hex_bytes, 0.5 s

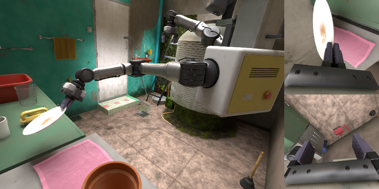R 212 -23 1159, 0 100 0, 96 0 29, 94. L -339 300 577, -36 73 -58, 61 65 45, 3. Base. Camera 497, 2 35 94, 100 -7 0

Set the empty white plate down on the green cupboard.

800800800800800800000B8FA00AB4A92A8C79DFF6800800800
